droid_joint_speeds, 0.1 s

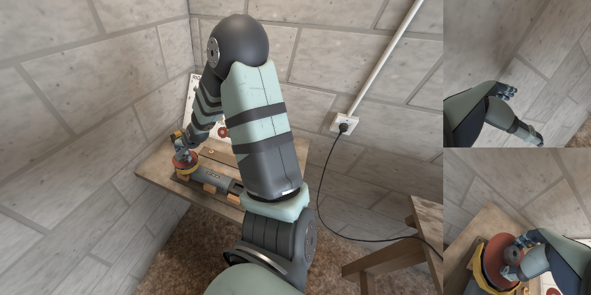R joints 151 20 -22 121 -5 11 -17, 470 -383 119, -1 0 -100, 97 -23 -1, 42, tips 12 12 105, 20 67 105, 5 67 106, -8 34 55. L joints 152 18 41 114 46 -5 -3, 518 132 254, 5 4 -100, -100 -2 -5, 81, tips 13 11 103, 18 -89 104, 3 -90 105, -10 -90 102. Torso joints 743. Base. Head -58 45. Camera 97 -70 630, 38 -60 -70, -84 -54 0

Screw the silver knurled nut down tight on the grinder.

[-0.11, 0.50, -0.29, -0.69, -1.06, -1.38, -2.01, 0.48, 0.000, 0.000, 0.000, 0.000, 0.000, 0.000, 0.000, 0.000, 0.000, 0.000, 0.000, 0.000, 0.00, 0.01, -0.01, 0.00, 0.00, 0.00, -0.01, 0.00, 0.000, 0.000, 0.000, 0.000, 0.000, 0.000, 0.000, 0.000, 0.000, 0.000, 0.000, 0.000, 0.000, 0.000, 0.000, 0.00, 0.00, 0.00]
